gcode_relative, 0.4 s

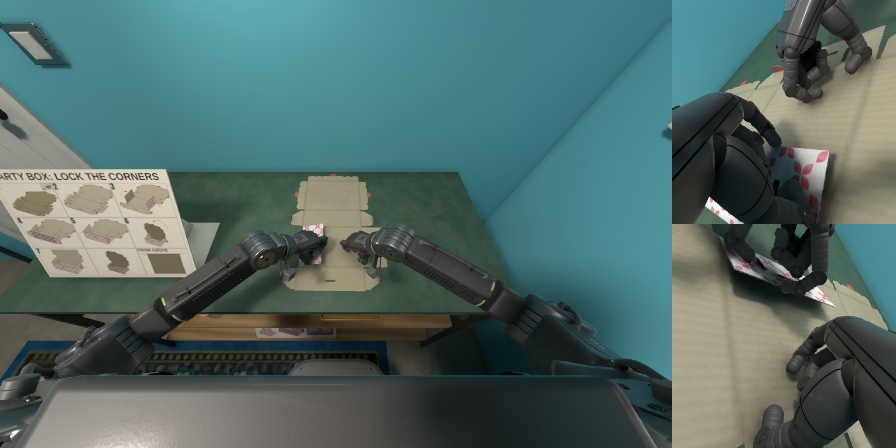R 443 -54 -1, 2 2 -100, 65 76 3, 19, tips 14 17 90, 14 62 91, 5 37 62, -8 33 56, -18 32 50. L 444 56 13, 6 -24 -97, -69 69 -22, 20, tips 14 -18 89, 14 -65 92, 5 -37 59, -8 -34 53, -18 -33 48. Base. Head 0 54. Camera 124 -1 605, 59 0 -81, 0 -100 0

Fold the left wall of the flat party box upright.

T1 G91 G1 X0.0 Y0.0 Z0.0 A0.0 B0.0 C0.0 S20.8
T1 M100 (thumb) -2.2 2.8 -1.7
T1 M100 (index) 0.2 -2.1 -0.3
T1 M100 (middle) 0.0 0.0 -1.0
T1 M100 (ring) 0.0 -0.7 -1.3
T1 M100 (little) -0.1 0.5 -1.0
T2 G91 G1 X-0.5 Y1.0 Z10.3 A0.3 B-0.1 C0.1 S18.3
T2 M100 (index) 0.2 -1.2 1.3
T2 M100 (middle) 0.0 0.0 1.0
